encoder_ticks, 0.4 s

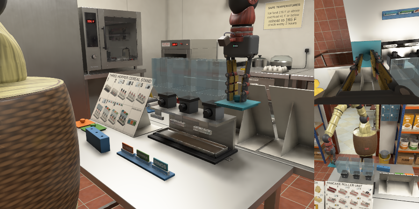R joints 37 27 39 65 0 48 -19, 565 -400 272, 1 0 -100, 31 95 0, 26. Torso joints 394. Base. Camera -208 -598 435, 81 53 -24, 54 -84 -2
2468,2356,2494,2792,2050,2591,1829,26,394,0,0,2048

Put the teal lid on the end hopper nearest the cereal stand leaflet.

2453,2280,2465,2793,2051,2700,1844,17,395,0,0,2048
